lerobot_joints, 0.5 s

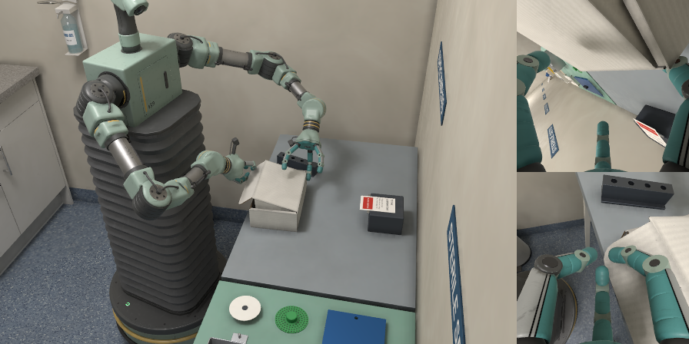R joints 55 26 -94 115 -151 39 -61, 370 117 91, 12 80 -59, 89 -35 -29, 17, tips 0 -16 147, 14 8 146, -15 8 147. L joints 64 46 -83 78 -68 52 89, 575 159 119, 18 -77 -62, -5 62 -78, 128, tips 0 72 147, 62 -36 147, -62 -36 147. Torso joints 438. Base. Camera 1185 -1226 1191, -41 71 -58, 88 47 -4
{"right_j1.pos": 55.4, "right_j2.pos": 25.9, "right_j3.pos": -94.2, "right_j4.pos": 114.8, "right_j5.pos": -151.5, "right_j6.pos": 39.0, "right_j7.pos": -60.6, "right_grip.pos": 12, "right_thumb_x.pos": 0.0, "right_thumb_y.pos": -16.1, "right_thumb_z.pos": 147.0, "right_index_x.pos": 14.1, "right_index_y.pos": 8.3, "right_index_z.pos": 146.4, "right_middle_x.pos": -15.0, "right_middle_y.pos": 7.9, "right_middle_z.pos": 147.2, "left_j1.pos": 64.3, "left_j2.pos": 46.3, "left_j3.pos": -83.0, "left_j4.pos": 78.3, "left_j5.pos": -68.4, "left_j6.pos": 52.0, "left_j7.pos": 89.3, "left_grip.pos": 90, "left_thumb_x.pos": 0.0, "left_thumb_y.pos": 72.4, "left_thumb_z.pos": 146.7, "left_index_x.pos": 62.2, "left_index_y.pos": -35.7, "left_index_z.pos": 146.6, "left_middle_x.pos": -62.2, "left_middle_y.pos": -35.7, "left_middle_z.pos": 146.9, "t1.pos": 437.9, "forward.pos": 0.0, "left.pos": 0.0, "turn_left.pos": 0.0}

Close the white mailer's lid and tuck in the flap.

{"right_j1.pos": 57.7, "right_j2.pos": 25.2, "right_j3.pos": -94.3, "right_j4.pos": 113.9, "right_j5.pos": -153.2, "right_j6.pos": 37.4, "right_j7.pos": -63.9, "right_grip.pos": 11, "right_thumb_x.pos": 0.0, "right_thumb_y.pos": -16.1, "right_thumb_z.pos": 147.0, "right_index_x.pos": 15.2, "right_index_y.pos": 11.2, "right_index_z.pos": 148.4, "right_middle_x.pos": -8.0, "right_middle_y.pos": 9.9, "right_middle_z.pos": 145.2, "left_j1.pos": 64.2, "left_j2.pos": 46.3, "left_j3.pos": -83.0, "left_j4.pos": 78.5, "left_j5.pos": -68.4, "left_j6.pos": 51.9, "left_j7.pos": 89.9, "left_grip.pos": 90, "left_thumb_x.pos": 0.0, "left_thumb_y.pos": 72.0, "left_thumb_z.pos": 146.8, "left_index_x.pos": 62.6, "left_index_y.pos": -35.5, "left_index_z.pos": 147.3, "left_middle_x.pos": -62.5, "left_middle_y.pos": -35.8, "left_middle_z.pos": 146.8, "t1.pos": 437.9, "forward.pos": 0.1, "left.pos": 0.0, "turn_left.pos": 0.0}
